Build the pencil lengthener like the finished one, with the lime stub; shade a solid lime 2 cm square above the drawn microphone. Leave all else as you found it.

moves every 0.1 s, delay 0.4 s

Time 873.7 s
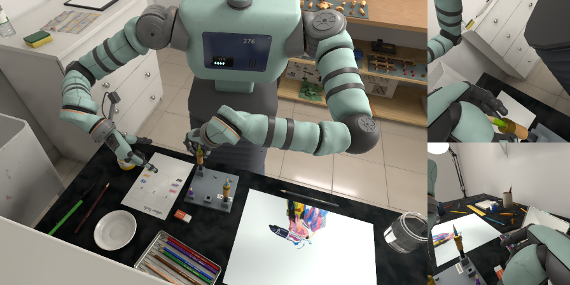C550 R460636353574564520526500403061t513489603i513589604m505536562e394628433 L490650366500600500584500445025t513479604i520441606m505442605e580610346

L500498501500448501500
L500498501500452501500
L500498500499470501500
L501498500499489500500
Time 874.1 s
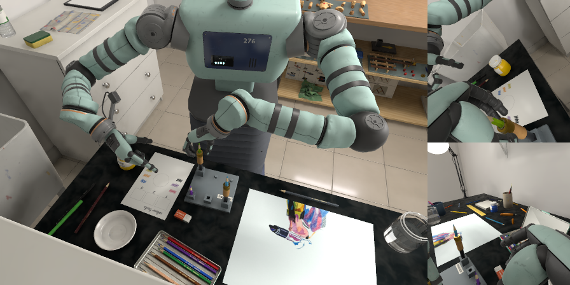C550 R460636353574564520526500403061t513489603i513589604m505536562e394628433 L490650366501600500600499508025t513479604i520441606m505442605e584608346

hold
Lt500497500i500504500m500503500
Lt500495500i500507500m500505500
hold
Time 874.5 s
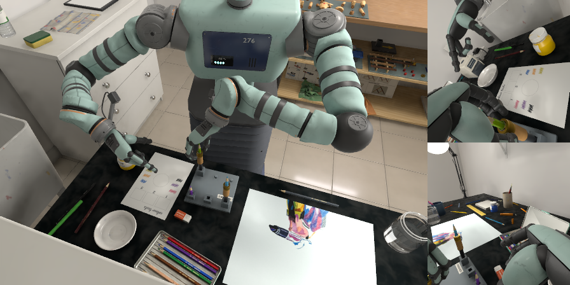C550 R460636353574564520526500403061t513489603i513589604m505536562e394628433 L490650366499600500580501560025t513479604i520441606m505442605e576609346

Lt500496500i500507499m500505500
Lt500496500i500507499m500505500
Lt500501500i500503500m500505500
Lt500498500i500501500m500501500
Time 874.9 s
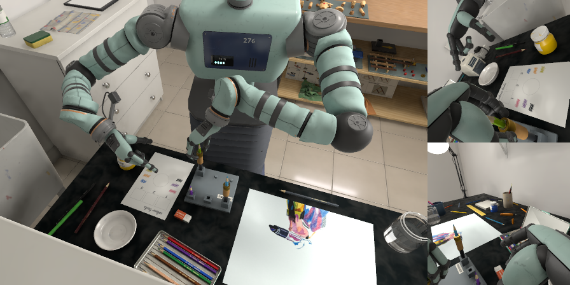C550 R460636353574564520526500403061t513489603i513589604m505536562e394628433 L490650366500600500580500560018t513476604i520446606m505445605e576608346

Lt500493498i499502499m500501499
L501499501500504500500t501491498
L501499501500523500500t500493498
L501499501500543500500i500504499m500503499
